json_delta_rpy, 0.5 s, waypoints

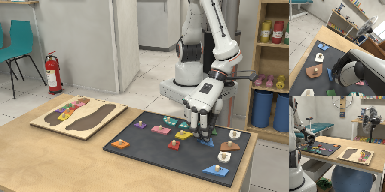R 452 483 38, 0 0 -100, 99 10 0, 2, tips 21 54 177, 34 77 178, 9 79 178, -14 57 94, -30 56 84. Camera 1140 1083 588, -53 -74 -40, -80 60 -4

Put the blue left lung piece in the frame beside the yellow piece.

{"arm": {"position": {"x": 0.4, "y": -2.8, "z": 12.0}, "rotation": {"roll": 0.1, "pitch": 0.0, "yaw": 0.0}, "grip": 0.00, "thumb": {"thumb_x": 0.0, "thumb_y": 3.7, "thumb_z": -1.1}, "index": {"index_x": -1.3, "index_y": -0.5, "index_z": -0.8}, "middle": {"middle_x": 0.0, "middle_y": -0.1, "middle_z": -0.8}, "ring": {"ring_x": -0.2, "ring_y": 1.0, "ring_z": -5.9}, "little": {"little_x": -0.1, "little_y": 0.0, "little_z": -4.2}}}
